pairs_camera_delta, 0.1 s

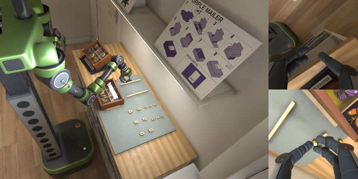R -71 -70 1486, -7 56 83, -96 -27 10, 3, tips 0 -10 145, 12 15 146, -12 6 146. L -646 -348 1645, -11 66 75, 33 -68 65, 22, tips 0 20 145, 12 -19 146, -12 -19 147. Base. Camera 1982, 11 -65 -75

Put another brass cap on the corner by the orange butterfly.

R: position x=-60 y=-31 z=+6 rotation rx=+0.0 ry=-0.3 rz=+0.2 grip=-3 thumb thumb_x=+0 thumb_y=+2 thumb_z=-1 index index_x=+0 index_y=-3 index_z=-1 middle middle_x=+0 middle_y=-1 middle_z=-1 | L: position x=+0 y=+0 z=+0 grip=-1 thumb thumb_x=+0 thumb_y=+0 thumb_z=+0 index index_x=+0 index_y=+0 index_z=+0 middle middle_x=+0 middle_y=+1 middle_z=+0 | base forward=+0 left=+0 turn_left=+0.0
